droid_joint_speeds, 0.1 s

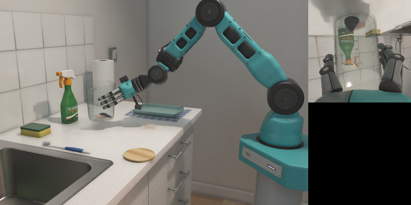R joints 42 38 110 -18 -30 -107, 566 -370 117, 82 -37 -43, 41 91 1, 105, tips 0 -69 119, 19 46 124, 0 51 123, -19 54 123. Camera 848 792 395, -38 -90 -24, -92 39 0

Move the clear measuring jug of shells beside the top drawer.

[0.00, -0.01, 0.00, 0.00, 0.00, 0.00, 0.15, 0.000, 0.000, 0.000, 0.000, 0.000, 0.000, 0.000, 0.000, 0.000, 0.000, 0.000, 0.000]
